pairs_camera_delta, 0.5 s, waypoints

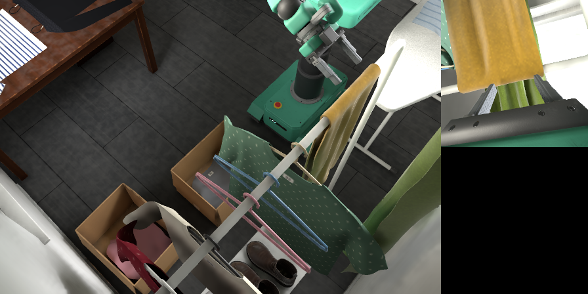R 324 -199 1103, 68 73 7, 68 -66 32, 80. Camera 2321, -3 -47 -88

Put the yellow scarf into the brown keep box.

position x=+8 y=+17 z=+1 rotation rx=-0.1 ry=+0.0 rz=-0.1
